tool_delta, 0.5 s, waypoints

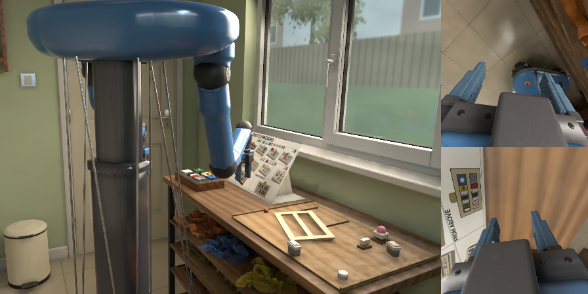R 113 440 1613, 2 100 6, -70 6 -71, 55. L -401 471 1794, 0 100 0, 94 0 -35, 94. Base. Camera 548, 0 18 98, 100 -2 0

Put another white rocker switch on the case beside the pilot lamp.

R694517495505504471500 L500500500 B500500500
